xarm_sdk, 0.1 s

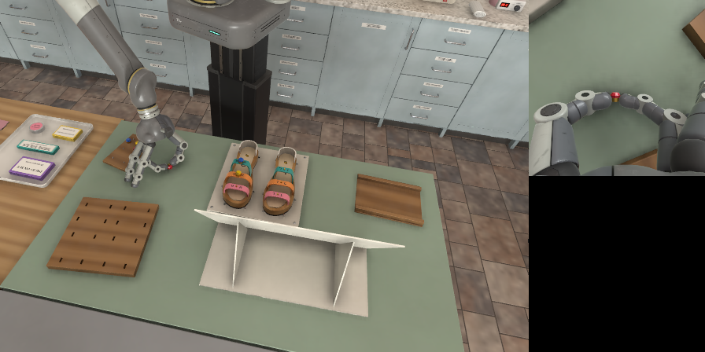R 388 50 9, 16 37 -91, 95 -32 4, 10, tips 0 -20 158, 30 124 158, 0 13 160, -30 123 157. Base. Camera 919 664 847, -59 -30 -75, -51 86 6
arm.set_servo_cartesian([388.1, 50.3, 9.2, 177.8, -23.8, 72.2])
arm.set_gripper_position(56)
arm.move_thumb(0.0, -19.9, 158.0)
arm.move_index(30.3, 123.8, 157.6)
arm.move_middle(0.0, 13.5, 160.1)
arm.move_ring(-30.3, 122.9, 157.3)
base.move(0.0, 0.0, 0.0)

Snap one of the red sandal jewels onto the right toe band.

arm.set_servo_cartesian([388.1, 50.4, 9.0, 177.9, -23.9, 72.2])
arm.set_gripper_position(99)
arm.move_thumb(0.0, -24.4, 158.0)
arm.move_index(30.3, 123.4, 158.2)
arm.move_middle(0.0, 18.0, 160.0)
arm.move_ring(-30.3, 122.9, 157.8)
